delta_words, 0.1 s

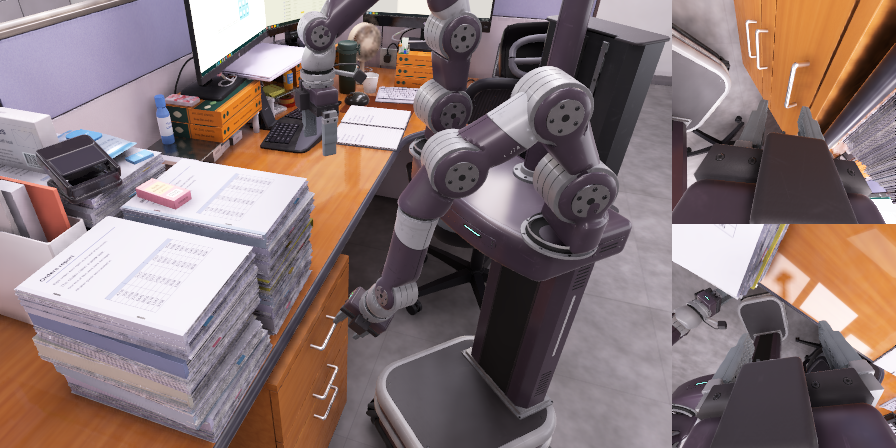R -37 462 989, 0 100 0, -42 0 91, 94. L 26 817 787, -38 83 42, -78 -53 33, 45. Camera 1008, 0 57 82, 100 0 0

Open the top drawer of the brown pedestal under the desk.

R right 0 L left 1 down 16 away 7 tipaway 2 ccw 2 tipleft 1
